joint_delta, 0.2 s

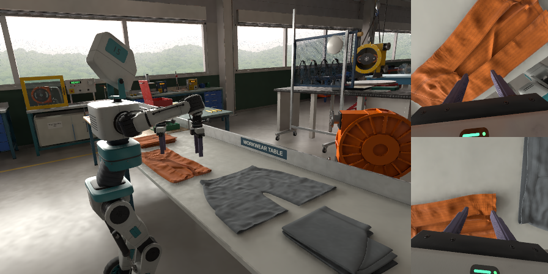R joints 105 24 -113 90 -75 73 -104, 491 -106 914, 0 1 -100, -26 -97 0, 67. L joints 74 37 -76 123 81 -101 51, 354 122 909, 0 1 -100, -54 -84 -1, 67. Torso joints 360. Base. Camera -308 -1418 1417, 53 81 -25, 83 -56 -5

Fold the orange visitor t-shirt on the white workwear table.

R493509495499493499466496 L510417472464486513608496 T499 B500500500
